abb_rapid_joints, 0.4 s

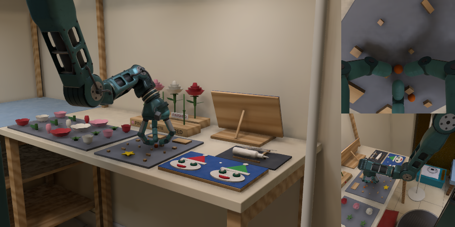R joints -25 16 84 -40 -95 -99, 467 105 20, 0 0 -100, -49 87 0, 22, tips 0 -19 136, 16 9 137, -17 10 136. Torso joints 726. Base. Camera -219 -875 387, 59 78 -21, 79 -61 -2
MoveAbsJ [-25.4,15.6,84.1,-40.1,-94.7,-99.3], vmax, fine, tool0;
g_MoveTo 21.8;
Set_thumb [0.0,-19.2,136.0];
Set_index [16.2,9.4,136.5];
Set_middle [-17.0,9.8,136.5];
Set_torso [726.5];
Set_base [0.0,0.0,0.0];

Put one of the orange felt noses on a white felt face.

MoveAbsJ [-25.4,15.6,81.4,-40.0,-92.7,-97.6], vmax, fine, tool0;
g_MoveTo 22.1;
Set_thumb [0.0,-18.9,136.0];
Set_index [16.1,9.1,135.8];
Set_middle [-16.2,9.7,136.3];
